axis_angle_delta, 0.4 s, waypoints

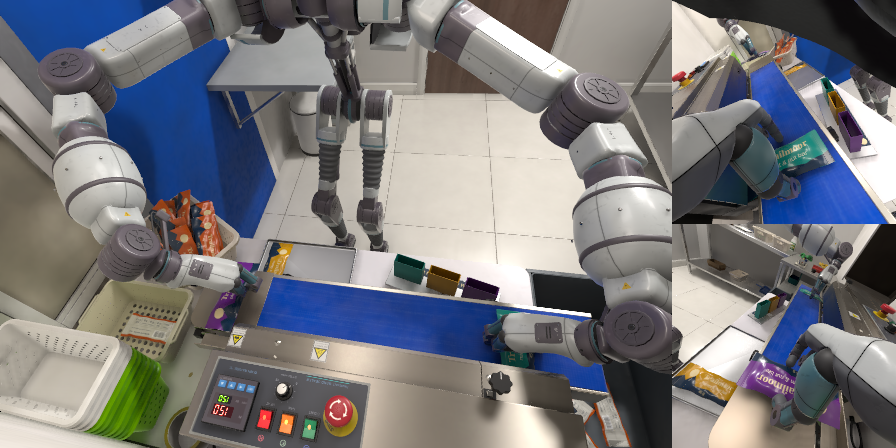R 713 -19 192, -17 -3 -98, -13 99 -1, 34, tips 23 20 141, 24 92 138, 9 56 79. L 659 586 159, -13 -2 -99, -13 99 0, 48, tips 22 -11 153, 21 -105 154, 9 -54 93. Base. Camera 985 414 916, -55 -29 -79, -32 94 -12

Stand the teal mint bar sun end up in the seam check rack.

right position: 0.1 0.1 0.1; rotation: -0.78 0.52 0.34 0.4; gripper: 1.8; thumb: 0.1 1.0 -0.2; index: 0.1 -0.7 -0.2; middle: 0.0 0.0 0.1
left position: -0.1 0.6 -0.1; rotation: -0.99 0.12 -0.05 1.1; gripper: 4.6; thumb: -0.1 -0.1 0.0; index: 0.0 0.1 0.0; middle: 0.0 0.0 0.0
base: 0.0 0.0 0.0
